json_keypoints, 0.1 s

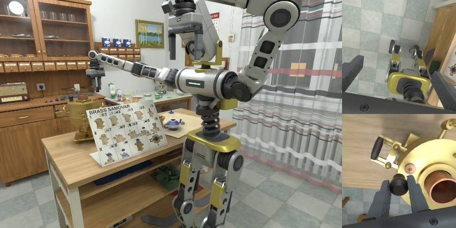R 333 -672 336, 0 0 -100, 94 35 0, 27. L 307 148 528, 0 0 -100, 0 -100 0, 110. Base. Camera 766 662 524, -59 -76 -27, -79 62 -1
{"right": {"points": [332.9, -672.3, 455.7, 311.5, -680.4, 335.6, 355.2, -664.1, 335.7]}, "left": {"points": [307.2, 147.5, 648.1, 307.1, 82.6, 528.0, 307.1, 212.6, 528.1]}, "base": [0.0, 0.0, 0.000]}

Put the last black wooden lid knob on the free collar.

{"right": {"points": [335.3, -671.9, 454.1, 326.4, -675.3, 334.1, 345.1, -668.3, 334.2]}, "left": {"points": [307.5, 147.6, 648.0, 307.4, 82.6, 528.0, 307.4, 212.6, 528.1]}, "base": [0.3, 0.0, 0.000]}
